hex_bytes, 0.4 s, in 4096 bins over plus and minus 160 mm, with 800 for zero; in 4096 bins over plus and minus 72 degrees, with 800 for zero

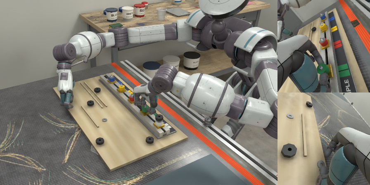R -321 783 1178, 0 100 -5, 2 -5 -100, 18, tips 24 32 133, 26 85 135, 9 54 93. L 30 749 1091, -3 100 3, 71 4 -70, 12, tips 25 -35 133, 27 -78 136, 9 -56 78. Base. Camera 806, 0 52 86, 100 -1 0

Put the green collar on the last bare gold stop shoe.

800800800800800800D918008008008008008008008008007DE7F881A800800800FFF800800800800800800800800800800800800
